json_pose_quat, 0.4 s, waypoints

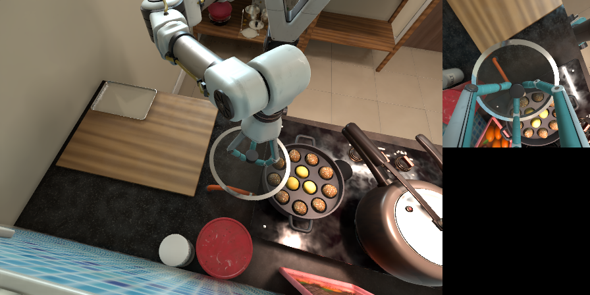R 639 -103 207, 0 0 -100, -42 91 0, 28, tips 0 -18 197, 17 11 199, -19 11 199. Base. Camera 909 -160 759, -46 -4 -89, -13 99 2
{"arm": {"position": [0.639, -0.103, 0.207], "rotation": [0.002, 0.217, -0.976, 0.000], "gripper": 0.028, "thumb": [0.000, -0.018, 0.197], "index": [0.017, 0.011, 0.199], "middle": [-0.019, 0.011, 0.199]}, "base": [0.000, 0.000, 0.000]}

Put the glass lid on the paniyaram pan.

{"arm": {"position": [0.654, 0.014, 0.208], "rotation": [0.002, 0.220, -0.976, 0.001], "gripper": 0.037, "thumb": [0.000, 0.013, 0.185], "index": [-0.028, -0.013, 0.175], "middle": [0.027, -0.015, 0.173]}, "base": [0.000, 0.001, 0.000]}
